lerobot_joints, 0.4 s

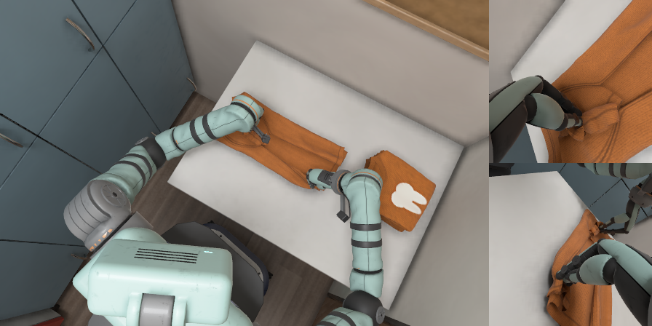R joints 48 28 -33 89 105 -99 -21, 473 -56 37, 0 0 -100, -13 99 0, 0, tips 11 42 104, 22 39 104, 3 43 106. L joints 35 23 -18 106 71 -138 96, 483 187 36, -30 -5 -95, -93 -23 30, 0, tips 11 -33 105, 16 -41 105, 3 -43 106. Torso joints 233. Base. Camera 189 -42 1146, 18 15 -97, 66 -75 0
{"right_j1.pos": 47.7, "right_j2.pos": 27.8, "right_j3.pos": -33.1, "right_j4.pos": 89.2, "right_j5.pos": 105.0, "right_j6.pos": -99.2, "right_j7.pos": -21.0, "right_grip.pos": 0, "right_thumb_x.pos": 11.2, "right_thumb_y.pos": 42.4, "right_thumb_z.pos": 103.7, "right_index_x.pos": 21.5, "right_index_y.pos": 38.6, "right_index_z.pos": 104.4, "right_middle_x.pos": 3.0, "right_middle_y.pos": 42.6, "right_middle_z.pos": 106.0, "left_j1.pos": 34.6, "left_j2.pos": 23.1, "left_j3.pos": -17.8, "left_j4.pos": 106.5, "left_j5.pos": 70.8, "left_j6.pos": -138.2, "left_j7.pos": 96.4, "left_grip.pos": 0, "left_thumb_x.pos": 10.7, "left_thumb_y.pos": -33.4, "left_thumb_z.pos": 105.2, "left_index_x.pos": 16.5, "left_index_y.pos": -41.4, "left_index_z.pos": 105.1, "left_middle_x.pos": 2.8, "left_middle_y.pos": -42.8, "left_middle_z.pos": 105.7, "t1.pos": 233.5, "forward.pos": 0.0, "left.pos": 0.0, "turn_left.pos": 0.0}

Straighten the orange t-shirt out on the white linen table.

{"right_j1.pos": 47.2, "right_j2.pos": 28.5, "right_j3.pos": -33.2, "right_j4.pos": 91.1, "right_j5.pos": 105.2, "right_j6.pos": -99.2, "right_j7.pos": -19.9, "right_grip.pos": 0, "right_thumb_x.pos": 15.2, "right_thumb_y.pos": 58.5, "right_thumb_z.pos": 97.1, "right_index_x.pos": 16.1, "right_index_y.pos": 29.6, "right_index_z.pos": 100.0, "right_middle_x.pos": 3.9, "right_middle_y.pos": 35.5, "right_middle_z.pos": 102.6, "left_j1.pos": 34.5, "left_j2.pos": 23.1, "left_j3.pos": -17.9, "left_j4.pos": 106.5, "left_j5.pos": 70.8, "left_j6.pos": -138.2, "left_j7.pos": 96.4, "left_grip.pos": 0, "left_thumb_x.pos": 14.1, "left_thumb_y.pos": -53.5, "left_thumb_z.pos": 97.5, "left_index_x.pos": 16.6, "left_index_y.pos": -31.6, "left_index_z.pos": 100.3, "left_middle_x.pos": 3.7, "left_middle_y.pos": -36.9, "left_middle_z.pos": 102.6, "t1.pos": 233.5, "forward.pos": 0.0, "left.pos": 0.1, "turn_left.pos": 0.0}
